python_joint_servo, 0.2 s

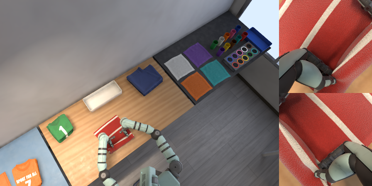R joints 104 36 -63 52 139 -126 82, 624 -91 803, -75 5 -65, 66 9 -75, 2, tips 14 26 105, 18 40 105, 4 41 104. L joints 107 32 -66 48 139 -124 78, 628 73 807, -74 -2 -67, -66 13 74, 1, tips 14 -27 105, 17 -42 106, 2 -39 105. Torso joints 80. Base. Camera 329 121 2662, 28 -28 -92, -62 -79 5
right.servo_j([1.817, 0.621, -1.099, 0.909, 2.420, -2.202, 1.440])
right.gripper.move(0.002)
right.move_thumb(0.014, 0.026, 0.105)
right.move_index(0.018, 0.040, 0.105)
right.move_middle(0.004, 0.041, 0.104)
left.servo_j([1.871, 0.564, -1.160, 0.835, 2.427, -2.163, 1.357])
left.gripper.move(0.001)
left.move_thumb(0.014, -0.027, 0.105)
left.move_index(0.017, -0.042, 0.106)
left.move_middle(0.002, -0.039, 0.105)
torso.move(0.080)
base.move(0.000, 0.000, 0.000)

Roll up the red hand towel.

right.servo_j([1.803, 0.677, -1.081, 1.046, 2.341, -2.128, 1.460])
right.gripper.move(0.000)
right.move_thumb(0.014, 0.043, 0.099)
right.move_index(0.017, 0.036, 0.102)
right.move_middle(0.003, 0.043, 0.103)
left.servo_j([1.858, 0.624, -1.148, 0.970, 2.358, -2.091, 1.378])
left.gripper.move(0.000)
left.move_thumb(0.014, -0.043, 0.100)
left.move_index(0.017, -0.035, 0.103)
left.move_middle(0.003, -0.040, 0.104)
